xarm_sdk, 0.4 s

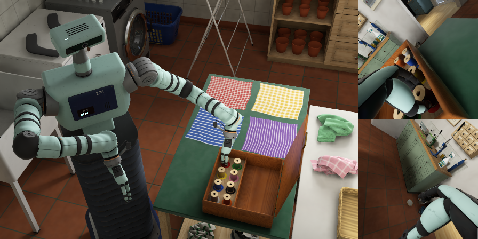R 404 5 270, 0 0 -100, 100 0 0, 81, tips 13 -10 103, 18 89 104, 3 90 105. L 288 503 73, 0 0 -100, -81 58 0, 25, tips 12 -19 104, 17 -57 105, 3 -56 106. Base. Camera 1386 -110 1550, -68 25 -69, 39 92 -5
right.set_servo_cartesian([404.2, 4.5, 270.2, -179.9, 0.1, 90.1])
right.set_gripper_position(850)
right.move_thumb(12.6, -10.4, 103.3)
right.move_index(17.8, 89.0, 104.3)
right.move_middle(3.4, 89.6, 105.3)
left.set_servo_cartesian([288.0, 503.0, 72.6, -179.9, -0.1, -125.4])
left.set_gripper_position(263)
left.move_thumb(12.5, -19.3, 104.0)
left.move_index(17.3, -57.5, 104.9)
left.move_middle(3.0, -56.3, 105.5)
base.move(0.0, 0.0, 0.0)

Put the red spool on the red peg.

right.set_servo_cartesian([404.0, 4.5, 270.2, -179.9, 0.1, 90.1])
left.set_servo_cartesian([288.0, 503.0, 72.8, -179.9, -0.1, -125.4])
left.set_gripper_position(284)
left.move_thumb(12.5, -18.3, 104.0)
left.move_index(17.4, -58.5, 104.9)
left.move_middle(3.1, -57.3, 105.4)
